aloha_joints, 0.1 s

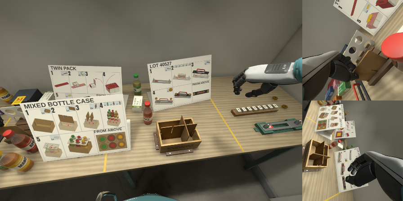R joints 73 86 -57 132 85 -58 -10, 405 -305 369, 30 -16 -94, 61 79 6, 14, tips 15 32 125, 24 61 125, 7 61 126. L joints 61 81 -91 58 97 -19 -19, 408 725 130, -4 31 -95, -99 -13 0, 0, tips 15 -39 125, 24 -54 126, 7 -54 126. Torso joints 434. Base. Head 0 48. Camera 111 0 650, 67 0 -74, 0 -100 0
[1.063, 1.406, -1.588, 1.013, 1.701, -0.340, -0.338, 0.00, 0.015, -0.039, 0.125, 0.024, -0.054, 0.126, 0.007, -0.054, 0.126, 1.267, 1.508, -0.986, 2.295, 1.489, -1.016, -0.183, 0.15, 0.015, 0.032, 0.125, 0.024, 0.061, 0.125, 0.007, 0.061, 0.126, 0.434, 0.000, 0.000, 0.000, -0.001, 0.832]

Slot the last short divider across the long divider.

[1.072, 1.415, -1.587, 1.026, 1.685, -0.349, -0.326, 0.00, 0.016, -0.051, 0.121, 0.023, -0.050, 0.124, 0.006, -0.050, 0.123, 1.267, 1.509, -0.986, 2.295, 1.490, -1.015, -0.184, 0.15, 0.015, 0.032, 0.125, 0.024, 0.061, 0.125, 0.007, 0.061, 0.126, 0.434, 0.000, 0.000, 0.000, -0.002, 0.832]
